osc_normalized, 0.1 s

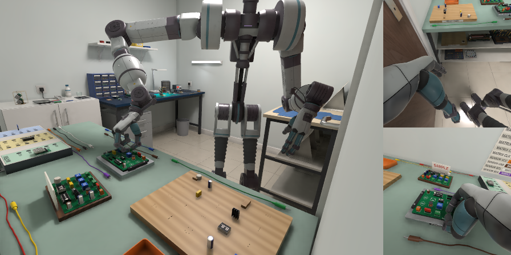R 423 -498 30, 24 25 -94, 73 -68 0, 0, tips 24 45 133, 27 70 135, 9 55 79. L 256 187 50, -40 -26 -88, -91 25 34, 119, tips 21 14 152, 30 -130 154, 6 -130 154. Base. Camera 1132 -182 376, -95 -8 -31, -9 100 2

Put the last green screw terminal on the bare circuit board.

[-0.002, -0.002, -0.007, 0.000, 0.000, 0.000, 1.00, 0.000, 0.000, 0.000, 0.000, 0.000, 0.000, 0.000, 0.000, 0.000, 0.000, 0.000, 0.000, 0.000, 0.000, 0.000, -1.00, 0.000, 0.000, 0.000, 0.000, 0.000, 0.000, 0.000, 0.000, 0.000, 0.000, 0.000, 0.000]
